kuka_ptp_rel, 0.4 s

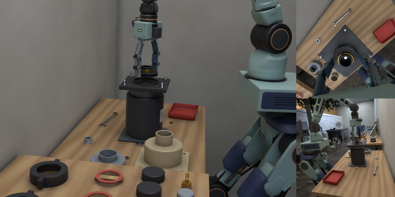R joints -16 20 -28 112 12 50 22, 460 -58 258, 0 0 -100, -65 -76 0, 87. Torso joints 353. Camera 507 1360 571, -4 -96 -28, -100 3 4

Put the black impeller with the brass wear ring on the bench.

PTP_REL {A1 8.35, A2 -1.25, A3 9.83, A4 0.13, A5 -4.47, A6 -0.59, A7 -43.60}
GRIP(77.0)
